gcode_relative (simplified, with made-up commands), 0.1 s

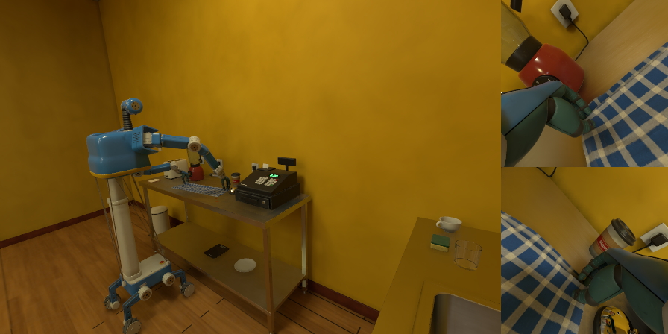R 665 -366 11, -1 0 -100, 99 16 -1, 19, tips 16 29 125, 21 64 126, 4 61 125. L 578 143 15, 0 0 -100, -99 -15 0, 11, tips 15 -34 124, 21 -60 125, 4 -59 125. Base. Camera -688 -1903 656, 72 65 -22, 66 -75 -6

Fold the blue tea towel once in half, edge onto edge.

T1 G91 G1 X0.0 Y0.0 Z0.0 A0.0 B0.0 C0.0 S8.8
T1 M100 (thumb) 0.0 1.7 0.1
T1 M100 (index) 0.0 -1.2 0.0
T1 M100 (middle) 0.0 -1.5 0.0
T2 G91 G1 X0.0 Y0.0 Z0.0 A0.0 B0.0 C0.0 S2.8
T2 M100 (thumb) 0.0 -1.1 0.0
T2 M100 (index) 0.0 1.1 0.0
